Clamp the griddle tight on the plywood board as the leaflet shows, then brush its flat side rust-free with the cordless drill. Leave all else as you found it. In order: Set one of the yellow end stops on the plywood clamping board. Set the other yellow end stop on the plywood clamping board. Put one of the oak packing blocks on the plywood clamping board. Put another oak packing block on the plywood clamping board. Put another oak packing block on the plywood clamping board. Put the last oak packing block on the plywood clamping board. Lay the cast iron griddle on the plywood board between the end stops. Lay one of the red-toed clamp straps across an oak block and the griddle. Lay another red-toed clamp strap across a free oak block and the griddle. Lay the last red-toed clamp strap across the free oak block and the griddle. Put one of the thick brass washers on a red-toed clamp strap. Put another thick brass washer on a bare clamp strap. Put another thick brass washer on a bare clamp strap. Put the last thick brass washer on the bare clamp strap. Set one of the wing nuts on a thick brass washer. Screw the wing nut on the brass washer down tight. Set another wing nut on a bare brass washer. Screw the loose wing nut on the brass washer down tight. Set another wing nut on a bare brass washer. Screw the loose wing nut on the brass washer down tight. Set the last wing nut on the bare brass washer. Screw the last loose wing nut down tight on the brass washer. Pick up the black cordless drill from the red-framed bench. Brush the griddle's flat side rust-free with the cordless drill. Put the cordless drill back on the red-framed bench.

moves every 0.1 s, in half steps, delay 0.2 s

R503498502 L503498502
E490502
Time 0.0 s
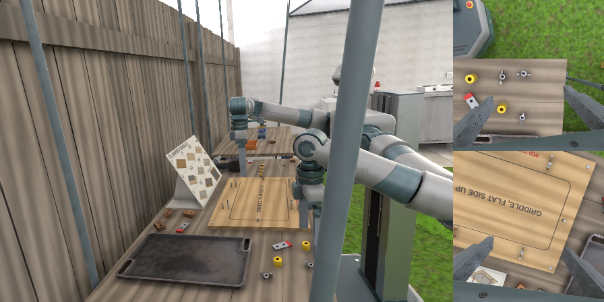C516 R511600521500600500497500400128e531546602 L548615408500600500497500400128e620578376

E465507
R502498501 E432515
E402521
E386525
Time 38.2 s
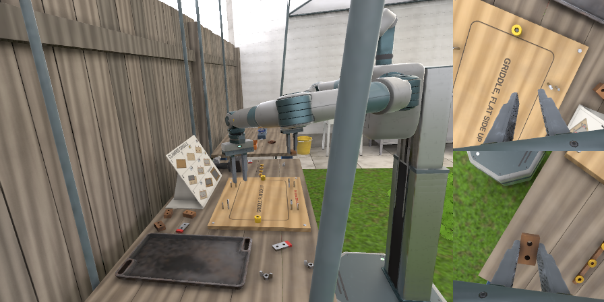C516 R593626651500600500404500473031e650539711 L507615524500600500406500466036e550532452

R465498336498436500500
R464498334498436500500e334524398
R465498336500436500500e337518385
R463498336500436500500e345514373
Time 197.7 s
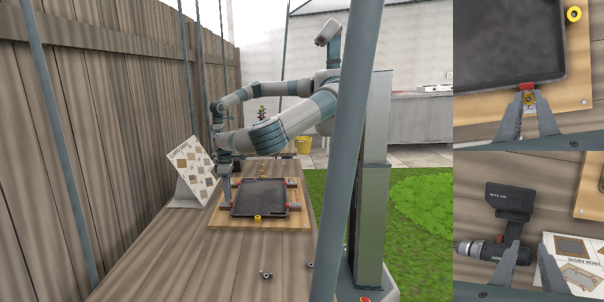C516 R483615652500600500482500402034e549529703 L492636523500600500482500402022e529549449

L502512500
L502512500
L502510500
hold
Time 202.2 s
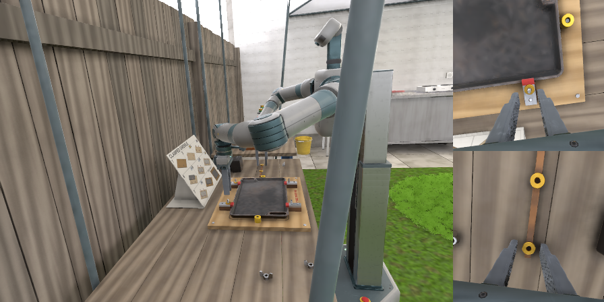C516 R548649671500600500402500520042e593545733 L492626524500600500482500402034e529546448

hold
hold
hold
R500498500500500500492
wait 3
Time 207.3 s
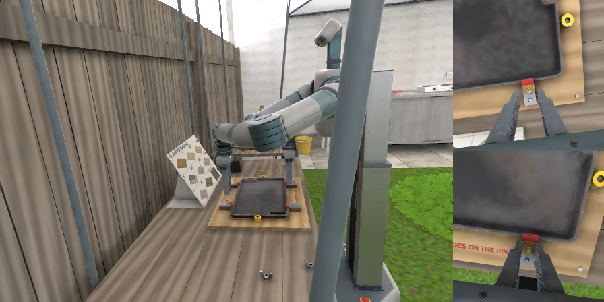C516 R570639570500600500518500598023e535574647 L492626523500600500482500402034e529546448

R502500500500500500511
hold
hold
R502500502
hold
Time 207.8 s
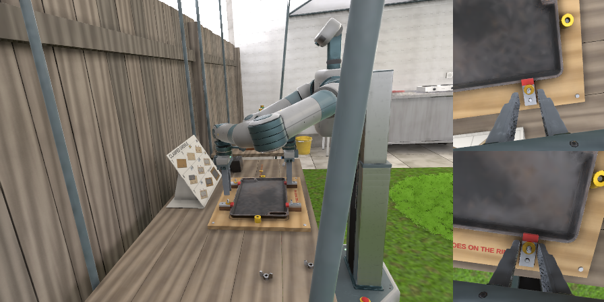C516 R570639570500600500518500598034e535575647 L492626523500600500482500402034e529546448

hold
R501486504
R501462504
R492440522500508500526
R479428551500522500500e490452555
R464438588500536500500e503454603
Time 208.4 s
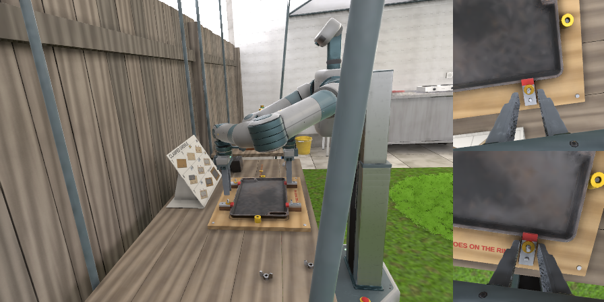C516 R570636571500600500518500598034e535574647 L492626523500600500482500402034e529546448

R449458617500548500500e521460645
R442480637500556500500e542470671
R438490646500560500500e560472680
R438496650502562500500e574472677
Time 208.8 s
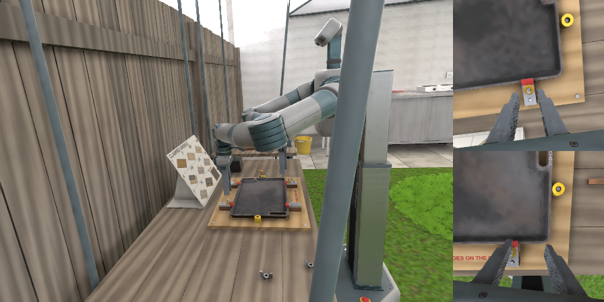C516 R564628584500600500536500593060e535567660 L492626523500600500482500402034e529546448

R443496653502564500500e589472673
R450496656502564502500e600470666
R458496658500564502500e613466658
R467496661500564502500
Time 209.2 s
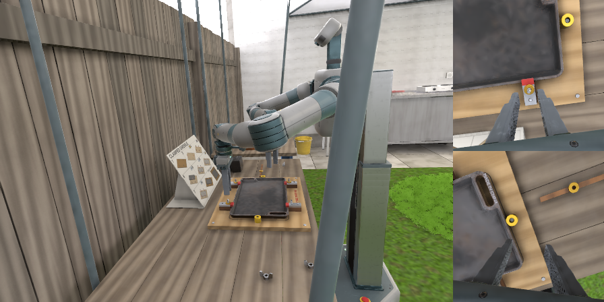C516 R553627610501600500569500572060e549562695 L492626523500600500482500402034e529546448

R473496662500564502500
R484498664502564500500
R492498664502562500500e643460612
R502498662502562500500e645456599
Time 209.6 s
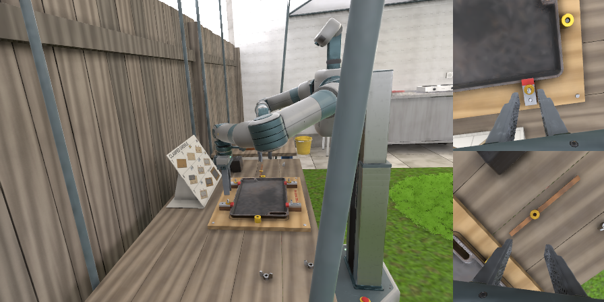C516 R548627636500600499590500544060e570557718 L493626523500600500482500402034e529546448

R506496664500562502500e648454584
R512496663500562502500e648454572
R514496660500562502500
R513496648502556500500
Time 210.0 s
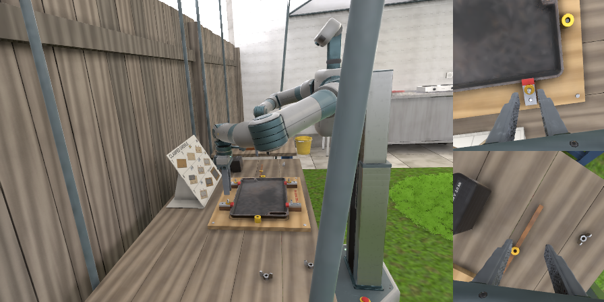C516 R548627658500600499599500516060e587551730 L493626524500600500482500402034e529546448

R513496624502548500500
R509496590502534500500
R506498552
hold
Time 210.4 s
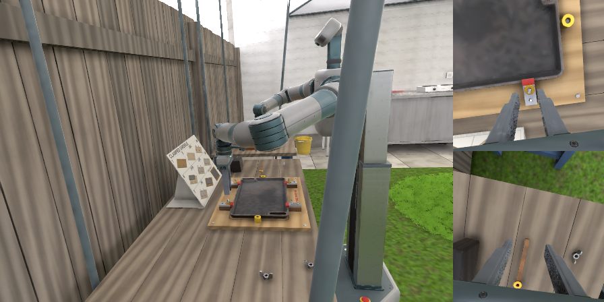C516 R550626682500600500599500484060e612544739 L493626524500600500482500402034e529546448

hold
hold
hold
B500501500
B500508500
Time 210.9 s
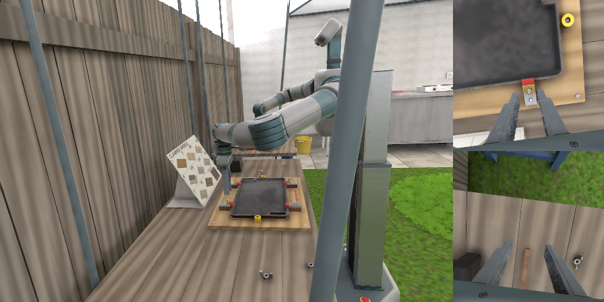C516 R550626685500600500598500480060e614543739 L492626524500600500482500402034e529546448

B500521500
B499537499
B499549499
B499556500
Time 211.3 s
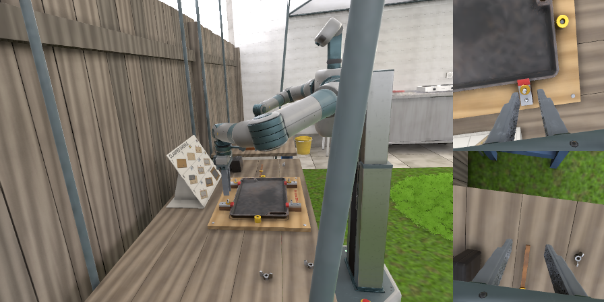C516 R549627681500600499598500480060e613543736 L492626519500600499482500402034e528546444

R501496496 B499558500
B499555500
B499547500
B500536500
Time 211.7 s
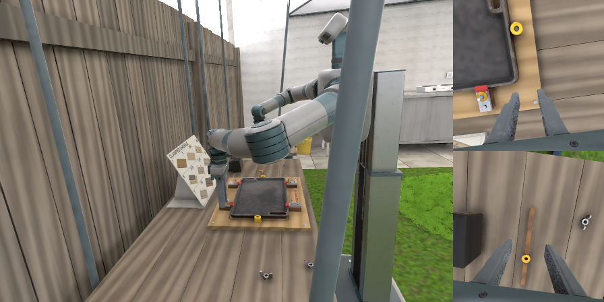C516 R544626652500600501598500480060e608543707 L487626491501600501482501402034e523546415

B500522500
hold
hold
hold
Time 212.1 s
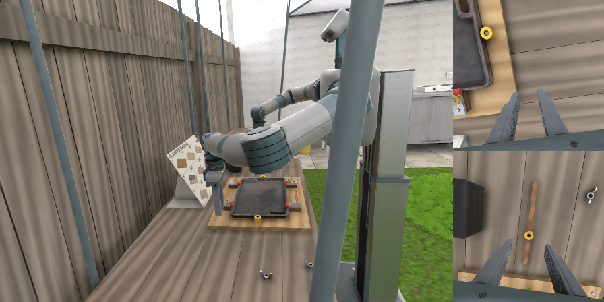C516 R542626642500600501598500480060e607543697 L485626480501600501482501402034e521546405

hold
hold
hold
hold
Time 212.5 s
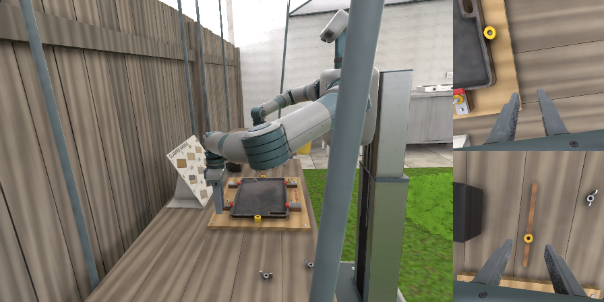C516 R543626644500600500598500480060e607543697 L485626482500600500482500402034e521546406

hold
hold
R502524500500500500482
R504548497
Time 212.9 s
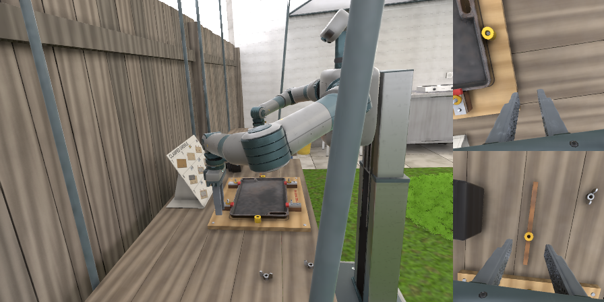C516 R543626643500600500598500480060e607543697 L485626481500600500482500402034e521546405

R503574495
R503584495
R504582497
R504574497
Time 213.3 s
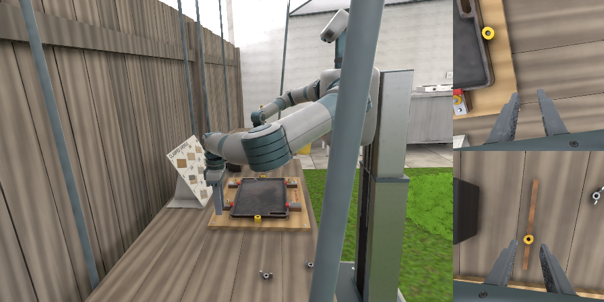C516 R543634643500600500598500480042e606546696 L485626481500600500482500402034e521546405

R502562500
R502550498
R502532500
hold
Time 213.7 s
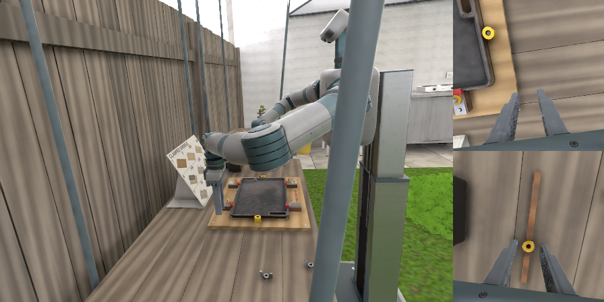C516 R543646642501600500598499480042e604551695 L485626481500600500482500402034e521546405

R502506500
R502500500500500500475
hold
hold
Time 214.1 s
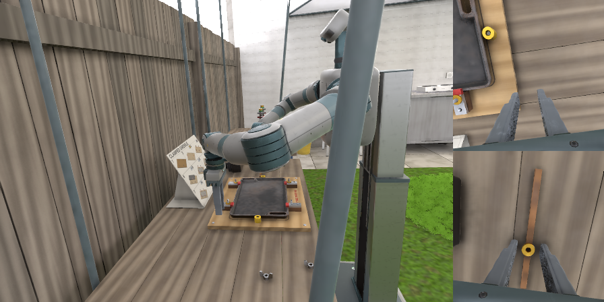C516 R543649643500600500598500480023e604553695 L485626481500600500482500402034e521546405

hold
R502498500500500502492
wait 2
R502498498500500500500
hold
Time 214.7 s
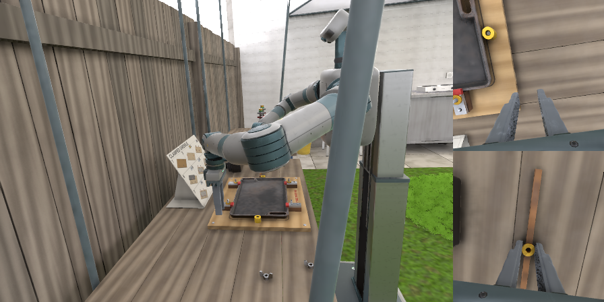C516 R543649643500600500598500480023e604553695 L485626481500600500482500402034e521546405

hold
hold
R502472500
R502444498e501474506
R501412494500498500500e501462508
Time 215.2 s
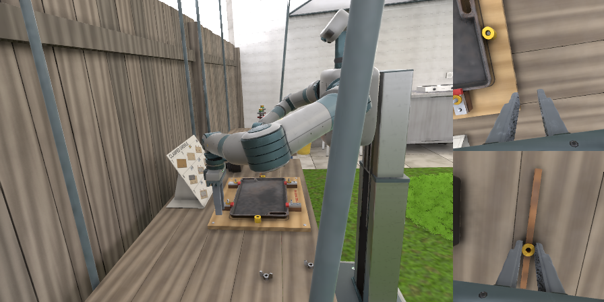C516 R543649642500600500598500480023e604553695 L485626481500600500482500402034e521546405

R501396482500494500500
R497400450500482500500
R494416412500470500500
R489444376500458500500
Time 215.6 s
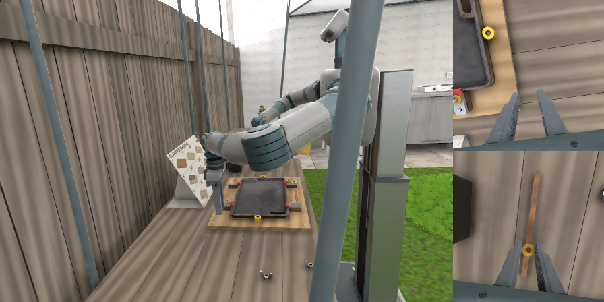C516 R543638642500600500598500481024e605548696 L485626481500600500482500402034e521546405

R488470352500450498500e367532452
R486488340500446498500e347538433
R487496334500444500500e340542418
R491498333500442500500e341542404
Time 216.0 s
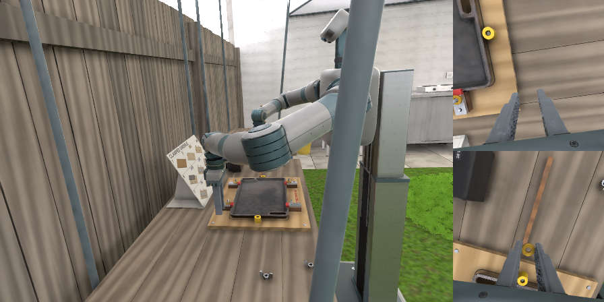C516 R541627622500600500600500504023e586551690 L485626481500600500482500402034e521546405

R495498332500442500500e345542391
R501498331500442500500e351540377
R507498332498442500500e361536367
R515498330498442500500e369534356
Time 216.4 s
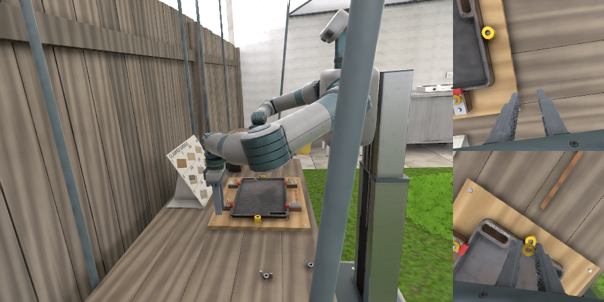C516 R539627599500600501595500531023e567556679 L485626481500600500482500402034e521546405

R523498333498442500500e382532347
R534498335498442500500e392528337
R541498338500442500500e403524331
R549498338500442500500e415518327
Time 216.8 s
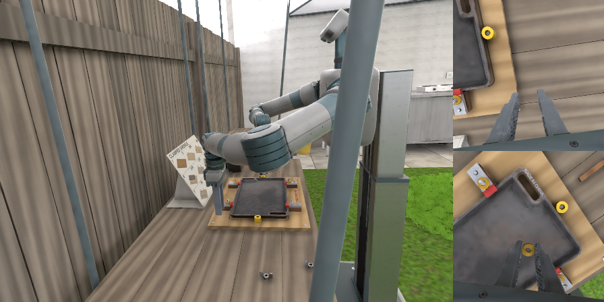C516 R540627572500600501580500559023e545562656 L485626481501600500482500402034e521546405

R554498341498442500500
R560498342498442500500
R560500344498444500500
R561500346498444500500
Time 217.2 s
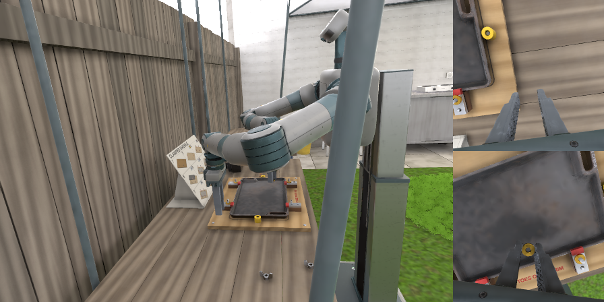C516 R546627547500600501558499582023e530565628 L485626481500600500482500402034e521546405

R558504353498448500500
R547518383498458500500e496508369
R534534420498472500500
R519532460498484500500
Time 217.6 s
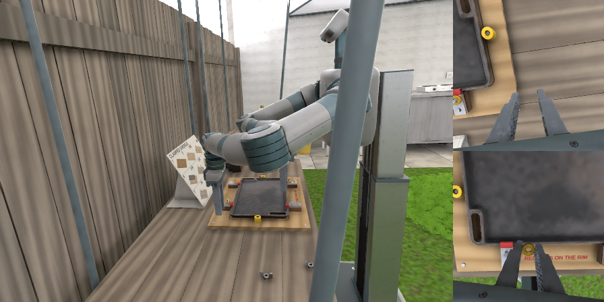C516 R555628522500600501530499595023e524567599 L485626481501600500482500402034e521546405

R509520484
hold
hold
hold
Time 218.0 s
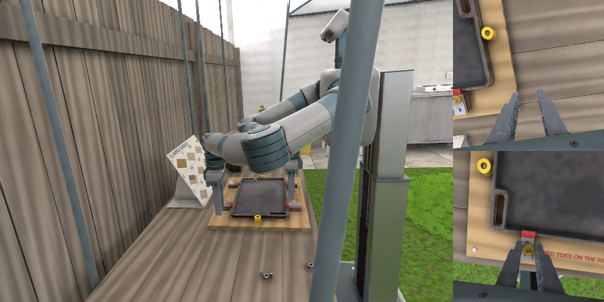C516 R559633512500600500518500598023e525569588 L485626481500600500482500402034e521546405

hold
R500502502
R498506500
R498510500
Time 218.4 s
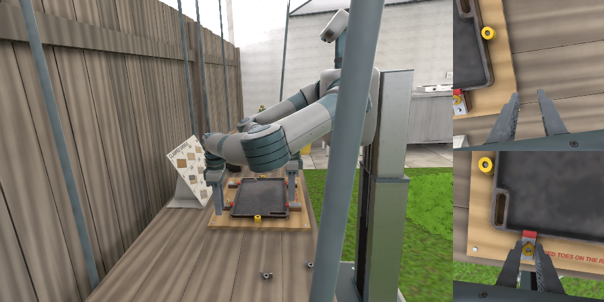C516 R559633511500600500517500598023e525569588 L485626481500600500482500402034e521546405

R498512500
R500512502
R502512502
R502512502
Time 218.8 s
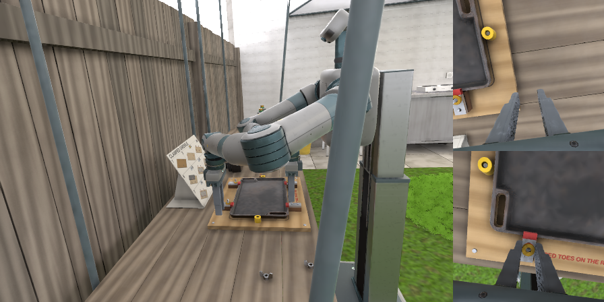C516 R559634511500600500517500598023e525570589 L485626481500600500482500402034e521546405

R502516502
R502514502
R502514502
R502514502
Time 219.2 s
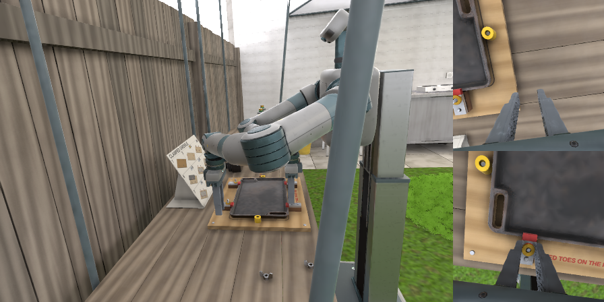C516 R559636511500600500517500598023e526571589 L485626481500600500482500402034e521546405

R502512502
R502508502
hold
hold
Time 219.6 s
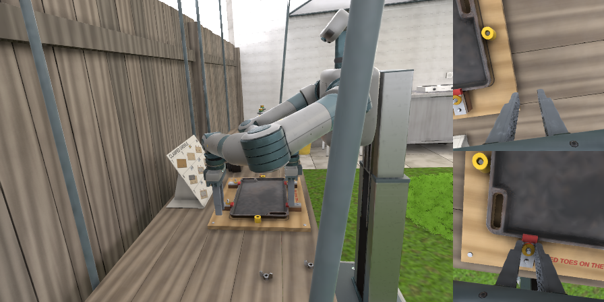C516 R559639511500600500518500598023e526573589 L485626481500600500482500402034e521546405

R502502502500500500511 L498498476500482500519
L493498450500460500500
L484498417500434500500
R502494500 L480498396500418500500
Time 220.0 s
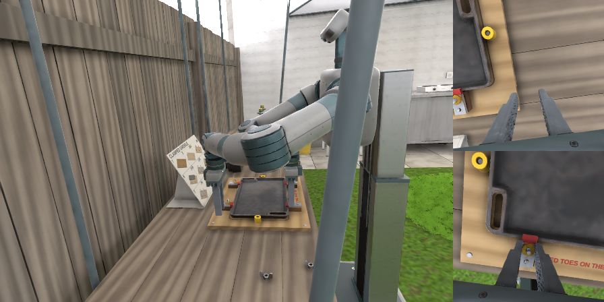C516 R559639512500600500517500598034e527573589 L485626479501600500486500401053e523546403

R501470504 L478496382500406500500
R498444513500504500500 L479498378498404500500
R488430547500512500500 L480496392498414500500
R480432587500524500500 L483498412498428500500
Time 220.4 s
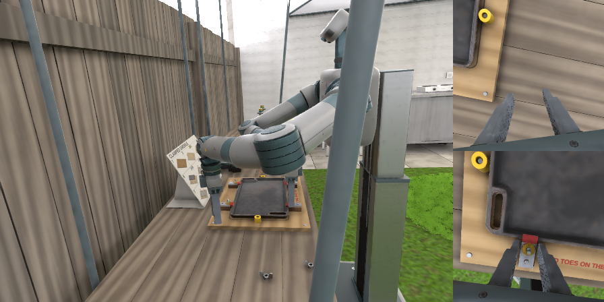C516 R559639511500600500518500598034e526573589 L482626466501600501524501403053e529545397

R469452628500534500500e497468635 L489496443500452500500
R463472651500540500500e511476667 Le515492491
R460486664500544500500e529478686
R458494669502546500500 L502498498
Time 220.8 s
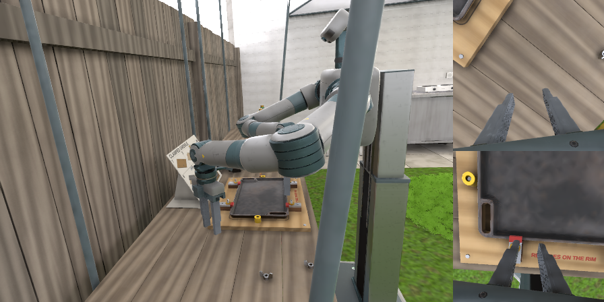C516 R556629522500600500528500596034e525568600 L479626450501600501561500421053e536544390

R459496671502546500500
R459498671502546500500
R459498673502546500500e594470688
R459498673500548500500e609464679
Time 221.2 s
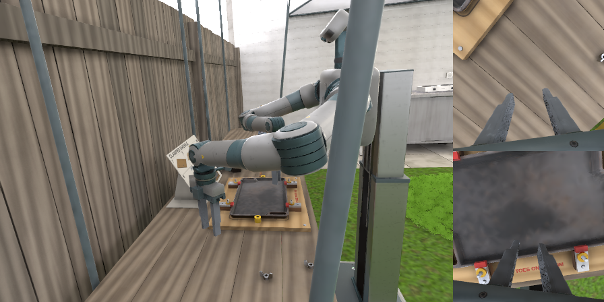C516 R549627548500600500550500587034e531565630 L478626449501600501565500424053e537543390

R461496674500548500500e619456667
R465496673502548502500e626458653
R470496675502546502500e634456640
R476496675502546502500e642456626
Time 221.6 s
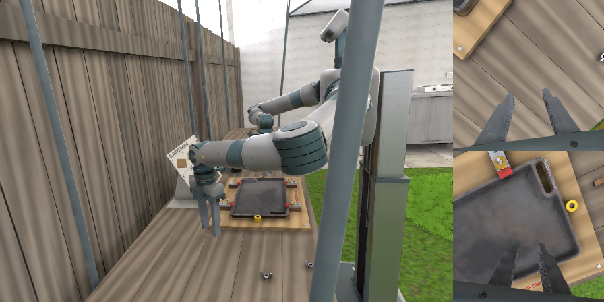C516 R542627575501600500571500571034e547560660 L478626449501600501565500424053e537543389

R482498676500548500500e647456611
R489498677500548500500e648456596
R497498678500548500500e648456582
R503496677502546502500e643456569
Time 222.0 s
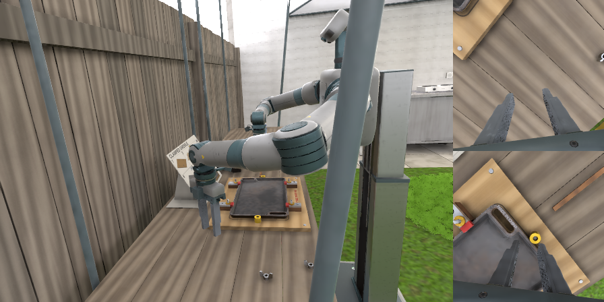C516 R538627602500600500586500550034e569553681 L478626449501600501565500424053e537543389

R507496676502546502500
R511496677502546502500
R513498677500548500500
R513496677500548500500
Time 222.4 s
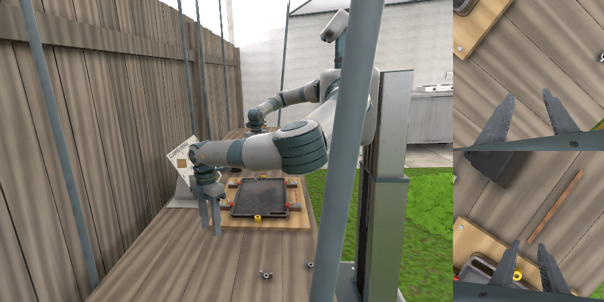C516 R537627630500600500596500527034e593546693 L478626449500600501565500424053e537543389

R513496677500546500500
R513496677502546502500 L502498500
R515496676502546502500
R514496672502546502500
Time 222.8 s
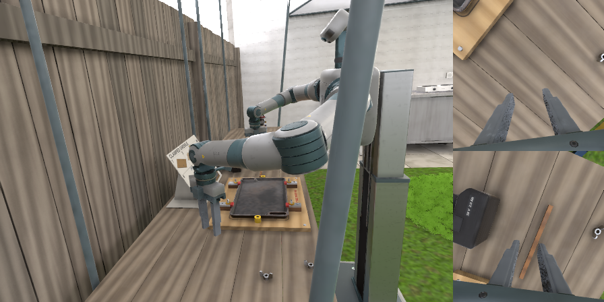C516 R539626661501600499600499498034e615539698 L478626449500600501565500424053e537543390

R515496656502542500500
R512498630502536500500
R508498586
hold
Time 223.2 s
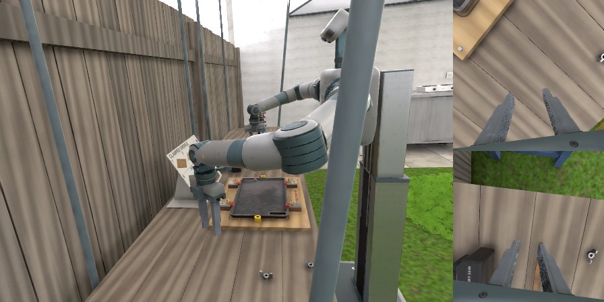C516 R541626685500600499597500476034e622537699 L478626449500600501565500424053e537543389

hold
hold
hold
hold
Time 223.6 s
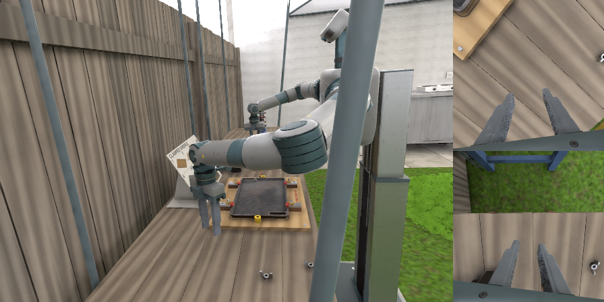C516 R542626696500600500594500467034e624536699 L478626449501600501565500424053e537543390

hold
hold
R500498498
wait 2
R502496498
hold
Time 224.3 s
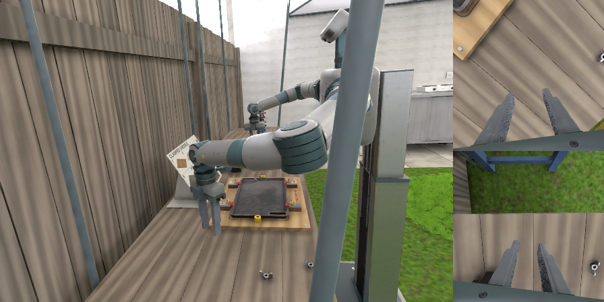C516 R541626696500600500594500467034e624536699 L478626449501600501565500424053e537543390

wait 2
B499500500
B493503500
B482509500
B469516501
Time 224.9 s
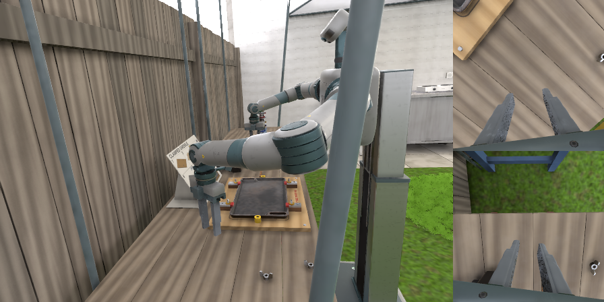C516 R542626696500600500594500467034e624536699 L478626449501600501565500424053e537543389

L509496492500500502500 B458521501
B450525501
B446527500
B446527500
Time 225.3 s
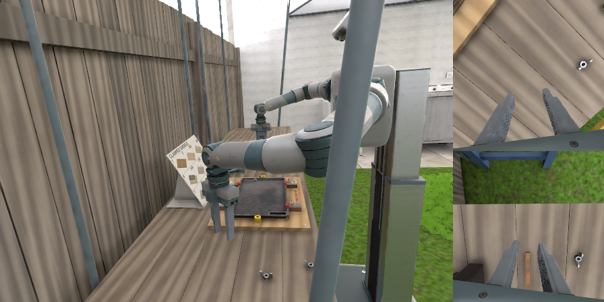C516 R557626683500600500594500467034e640536687 L495626437500600500565500424053e554542377

R496502501500502500500 B449524500
B456521501
B466517501
B478511500
